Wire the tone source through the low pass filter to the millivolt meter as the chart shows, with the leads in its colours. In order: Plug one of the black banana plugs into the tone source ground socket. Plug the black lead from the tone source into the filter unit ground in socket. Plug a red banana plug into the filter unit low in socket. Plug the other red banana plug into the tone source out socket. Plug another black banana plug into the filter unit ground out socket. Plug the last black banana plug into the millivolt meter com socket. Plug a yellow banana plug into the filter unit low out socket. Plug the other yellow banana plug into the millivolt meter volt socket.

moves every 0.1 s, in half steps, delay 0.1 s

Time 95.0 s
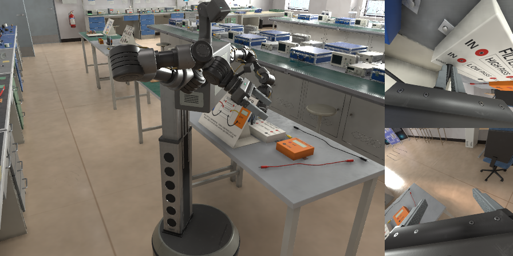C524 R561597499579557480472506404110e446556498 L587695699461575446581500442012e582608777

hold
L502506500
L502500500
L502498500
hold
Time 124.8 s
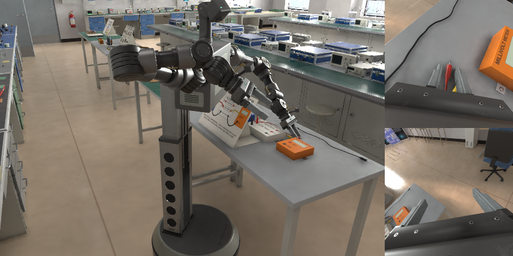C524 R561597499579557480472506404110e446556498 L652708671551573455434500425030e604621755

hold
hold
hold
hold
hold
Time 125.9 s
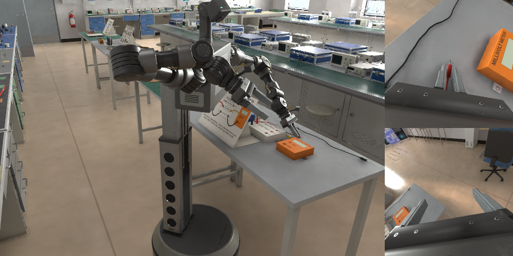C524 R561597499579557480472506404110e446556498 L652704671551574455434499425012e604619756

L476418521486486518500
L460418537483482522500
L446430551481480526500
L437442560480478531500
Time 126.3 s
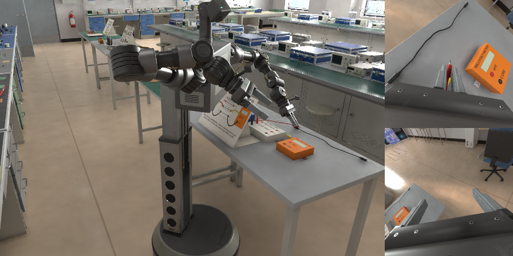C524 R561597499579557480472506404110e446556498 L647688676547575453443485419012e599609765

L433450562478478533500
L431456565478476537500
L429460565479474541500
L429464563481476545500
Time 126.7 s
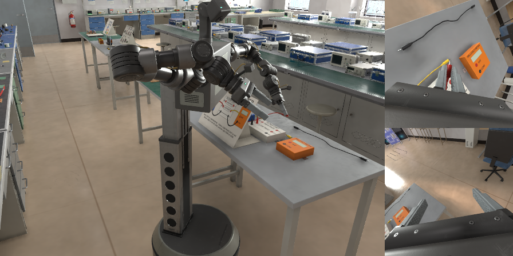C524 R561597499579557480472506404110e446556498 L633677689537577449464461415012e584597778

L427464565481476547500
L429466563484474548500e419466532
L431468563486474550500
L431470561488476552500
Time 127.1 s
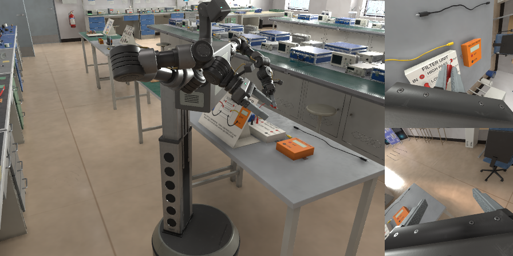C524 R561597499579557480472506404110e446557498 L618669703522580444496443418012e566588786

L429472563490478552500
L427474565492478553500
L427476565495478555500
L425482565497478557500
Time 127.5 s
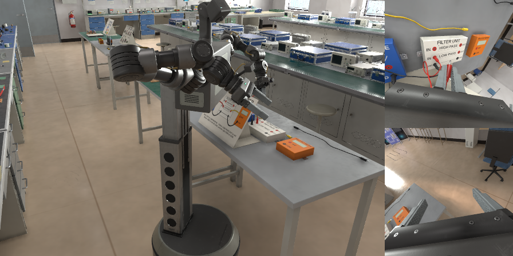C524 R561597499579557480472506404110e446557498 L603663716502580440532443425012e552582789

L426490567499480555500e476484499
L426506569502480554500e490488497
L431526563504482552500e508492499
L445558549508484551500e544512497
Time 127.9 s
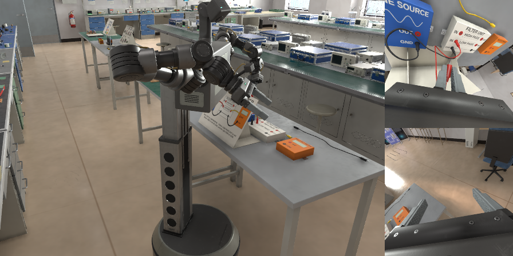C524 R561597499579557480472506404110e446556498 L587661730481576438563461433012e546578789

L463584531510486547500e573534491
L480596517509488541500e581550490
L491590507510490533500e577552485
L496570502509492521500e559536489
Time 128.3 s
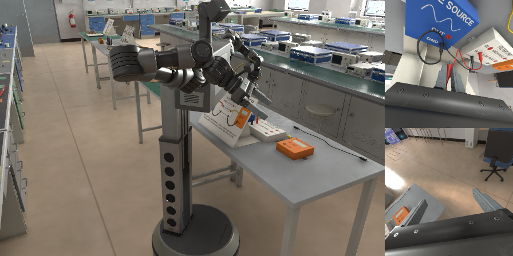C524 R561597499579557480472506404110e446557498 L578677738462569438579489439012e558584788

L498548500505496509500
L498528500
L498516500502500502500
hold
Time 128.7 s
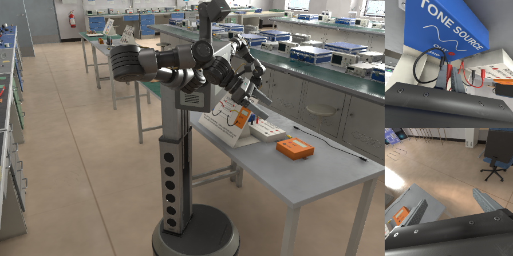C524 R561597499579557480472506404110e446556498 L578688738457567439581500442012e568590785

L502502500500500500500
hold
hold
hold
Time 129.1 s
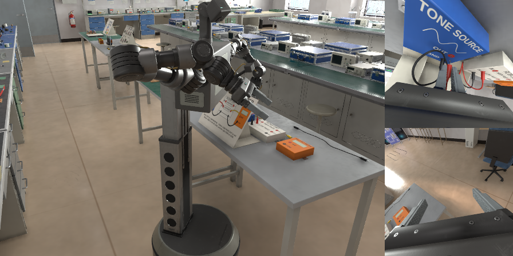C524 R561597499579557480472506404110e446557498 L578689738457567440581500442012e568590785

hold
hold
L500504502502500498500
L500510502
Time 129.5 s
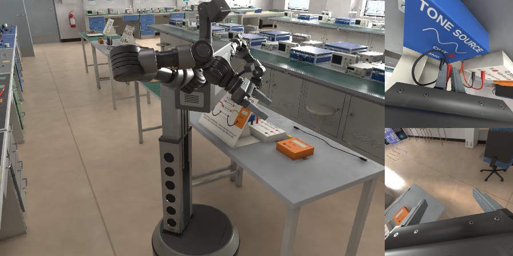C524 R561597499579557480472506404110e446557498 L578689738457567440581500442012e568590785

L500512500
L500510500502500500500
L500510500
L500512500
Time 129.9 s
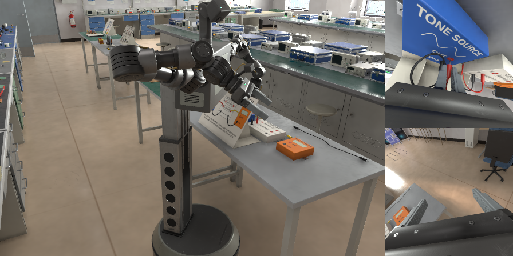C524 R561597499579557480472506404110e446557498 L578692738458569441582500442012e569591785

L500514500
L500516500
L500518500
L500516500
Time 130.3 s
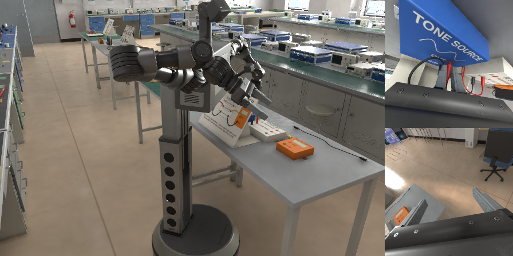C524 R561597499579557480472506404110e446556498 L578694738458568441582500442012e571592784

L500518500
L500518500
hold
L500512500
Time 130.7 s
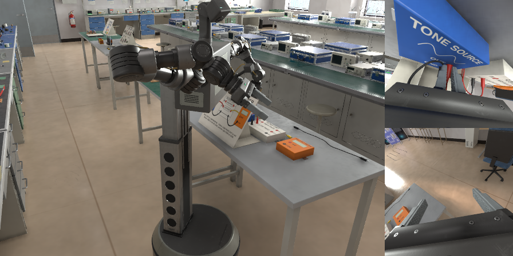C524 R561597499579557480472506404110e446557498 L578695738457568440582500442012e572593784

hold
hold
L500504500
L500500500
L500498500
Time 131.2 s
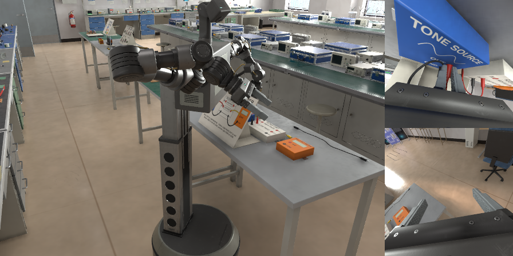C524 R561597499579557480472506404110e446557498 L578695738458568441582500442012e572593784

hold
hold
L500498500500500500510
hold
hold
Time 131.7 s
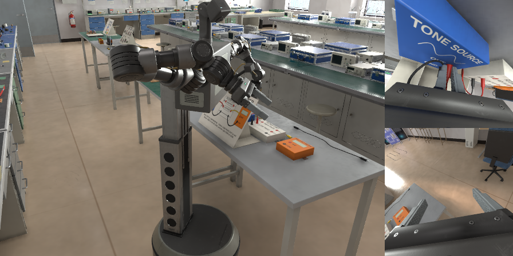C524 R561597499579557480472506404110e446556498 L578695738458569441581500442012e571593784

hold
R500500500500500500460
R500500500500500500460 L502496504
R500500500500500500460 L505490507
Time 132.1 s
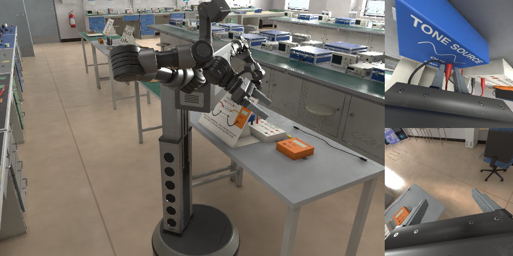C524 R561597499579557480472506404099e446556498 L578695738458569441581500442022e571593784

R500500500500500500460 L510476515502500498500
R500500500500500500460 L514460518503500496508
R498500500500500500467 L517434522511500491500
L517414522518498486500
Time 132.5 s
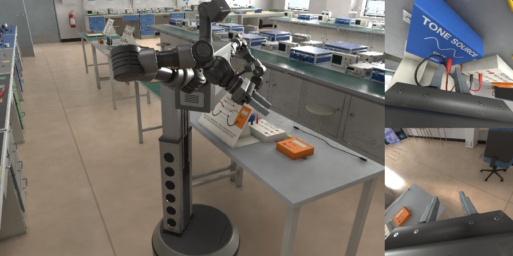C524 R561597499579557480472506404041e446556498 L580688742459571442582500442030e568590785

L515404520522498483500e423454515
L512400519522500483500
L512402519520500485500e442450505
R502500500 L510406517517500488500e461434495
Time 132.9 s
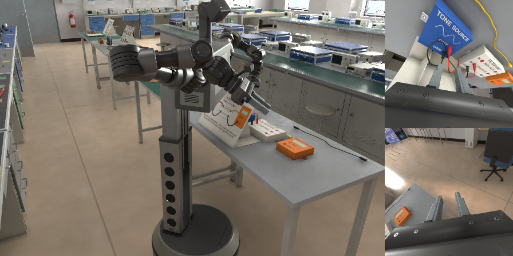C524 R561597499579557480472506404030e446556498 L584668746470584454582498443030e553580789

L510408513513500492500e473424489
L507414507509500495500e480422484
L504434503e490432483
L502456500502500500500e496448484
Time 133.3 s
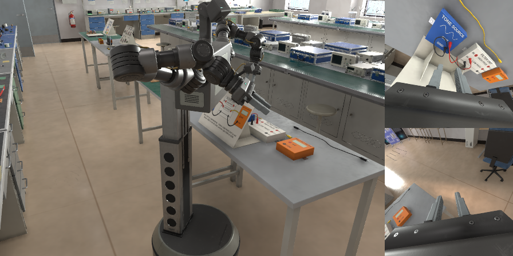C524 R561597499579557480472506404030e446556498 L585649749475590463582499443030e546565787

L502474500500500500500e499470490
L502486500
hold
hold
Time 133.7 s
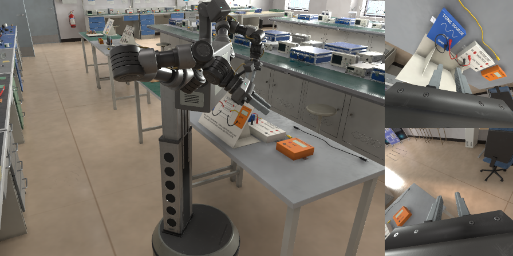C524 R561597499579557480472506404030e446556498 L586644749476590463582499443030e545557784

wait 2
B500500504
B500500510
B500500518
B500500525
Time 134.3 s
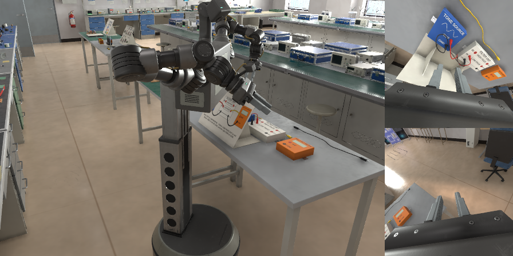C524 R563597500580557481473506404030e448556497 L584644750476590463583499444030e543557785

L498500502 B500500532
R502500502 B500500538
B500500544
B500500550
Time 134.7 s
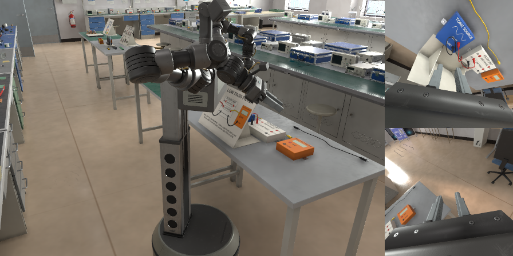C524 R576597506581557488482506402030e461556493 L574644757479590461587499452030e530557788

L498500500 B500500556
B500500561
R500500500 B500500566
B500500571
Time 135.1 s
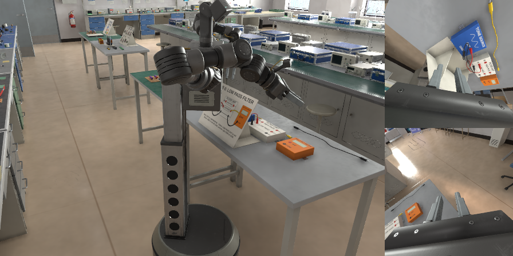C524 R597597521582557502498506400030e486556489 L553644768486590458594499467030e505557791

L500500502 B500500575
R500500502 B500500577
L498500500 B500500580
B500500582
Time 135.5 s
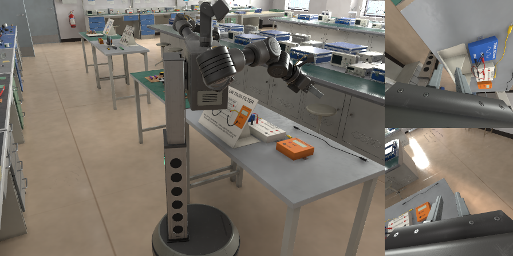C524 R621597545579557520520506402030e520556489 L524644777496590456599499488030e471557789

B500500584
B500500584
B500500585
B500500585
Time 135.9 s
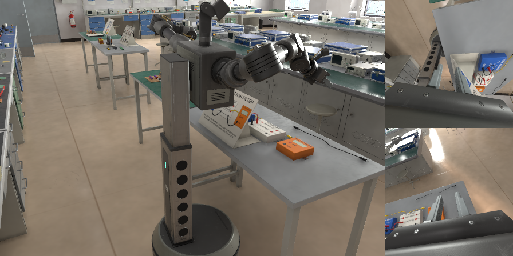C524 R640597578572557539544506410030e557556499 L489644778507590456599499513030e435557777

B500500584
B500500581
B500500579
B500500577
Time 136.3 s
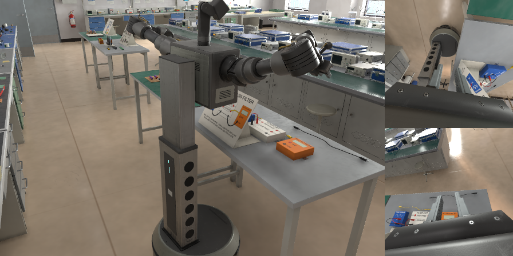C524 R651597616560557556565506424030e590556518 L455644771518589459593499538030e403557756

B500500573
B500500570
B500500565
B500500559
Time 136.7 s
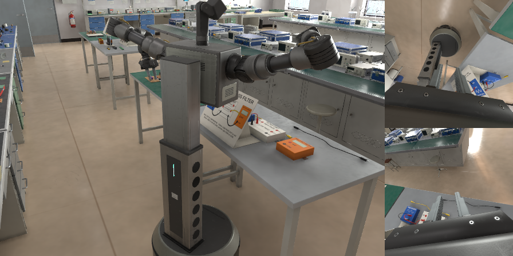C524 R653597650546557568580506441030e615556542 L426644758527590464582499558030e379557732

B500500555
R502500498 L502500500 B500500549
L502500502 B500500543
B500500536
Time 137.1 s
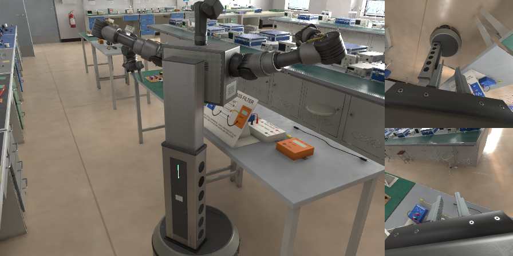C524 R649597676534557574589506455030e630556562 L407644744532590469571499570030e366557710

B500500530
R500500498 B500500523
B500500516
R502500498 L502498502 B500500509
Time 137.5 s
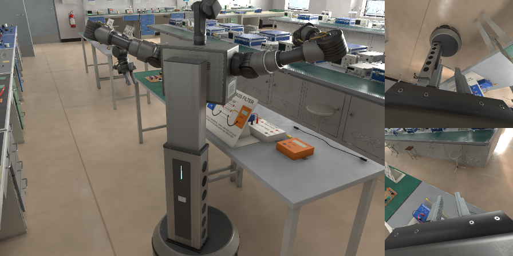C524 R645597689527557577593506463030e637556575 L398644735535590472564499577030e360557698

hold
L502500500
R500500500
hold
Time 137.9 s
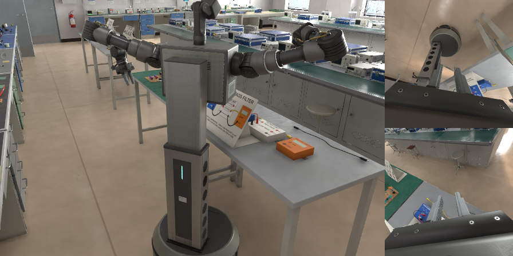C524 R645597692526557578593506465030e638557577 L397644733535590473563499578030e359557696

hold
R502506502e498494500
R504514503e496490500
R507530505500498500500
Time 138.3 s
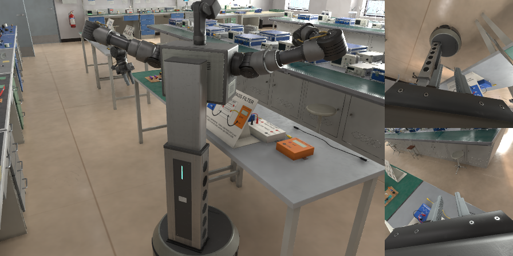C524 R645598692526557578593506465030e637556577 L397644733535590473563499578030e359557696

R509546509498496498500
R516568514497490494500
R520588518495484493500
R522596519495480493500
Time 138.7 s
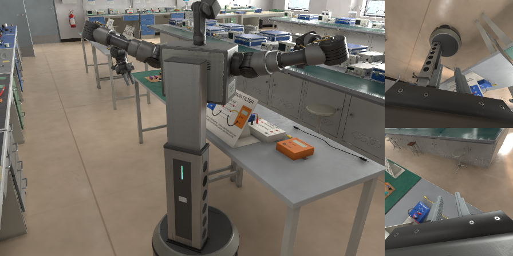C524 R647609694523558578595503470030e641562578 L397644734535590473563499578030e359557696

R520596518495480491500
R518594516495476491500
R516596518493472493500
R516598518493470493500
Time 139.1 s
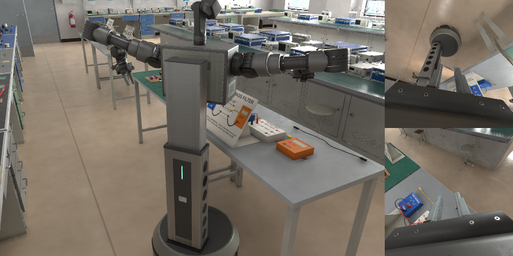C524 R652630698513560579599496487030e646572582 L397644733535590473563499578030e359557696

R518600518493468495500
R518602518494466497500
R518604518494464499500
R516602518494464501500
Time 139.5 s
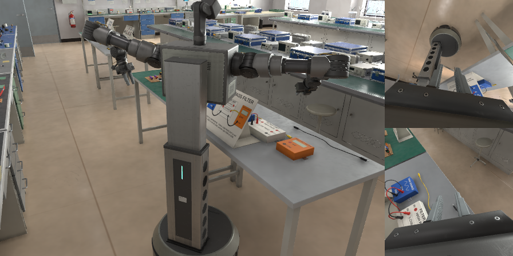C524 R655652702496564577599493511030e652582589 L397644733535590473563499578030e359557696

R514602516494464503500
R514602514495466505500
R514600514495468505500
R512596513495472505500
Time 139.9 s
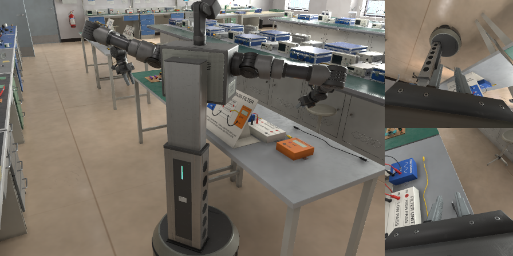C524 R659674706475566570593496537030e656597601 L397644733535590473563499578030e359557696

R509588509497478504500
R504570503498486504500
R500548500498492502500
R500526500
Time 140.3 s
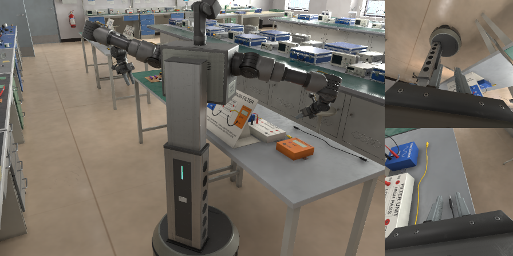C524 R660691707462566565586500551030e657610613 L397644734535590473563499578030e359557696

R500514500
R500508500
hold
hold
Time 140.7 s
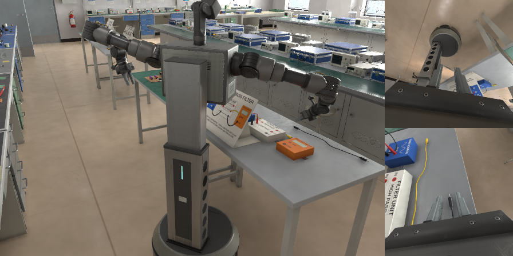C524 R660694707462567564586500551030e657613615 L397644733535590473563499578030e359557696

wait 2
R498508500
R496522500
R494538503
R495548507
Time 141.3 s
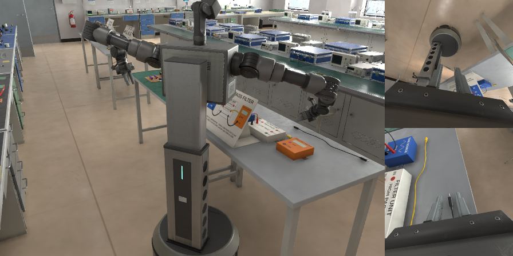C524 R660696707462567564586500551030e657614616 L397644733535590473563499578030e359557696

R495548507
R495540505
R496528500
R500514498
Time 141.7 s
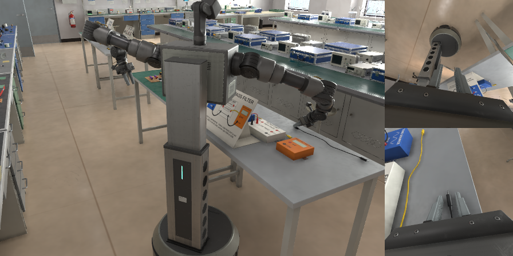C524 R659706709462567564586500551030e655620620 L397644734535590473563499578030e359557696

R500504500
hold
R500500500500500500470
hold
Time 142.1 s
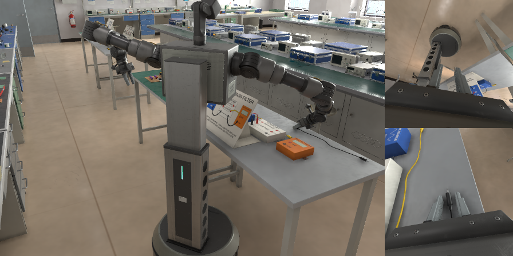C524 R658708709462567564586500551030e655621621 L397644733535590473563499578030e359557696

hold
hold
hold
hold
hold
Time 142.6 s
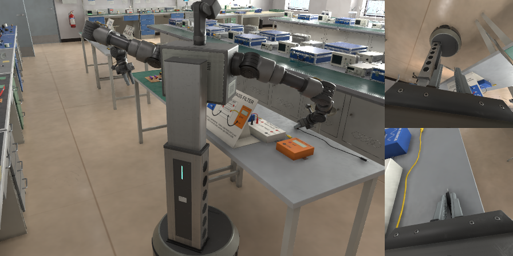C524 R658708708462567564586500551011e655621621 L397644733535590473563499578030e359557696

hold
R500496500 L500496500
R500484500e502480502 L500484500e500484500
R500468500e500464502 L500470500e500468500
R500454500e500454500 L500456500e500456500
R498448500e502450498 L500446500e502452498
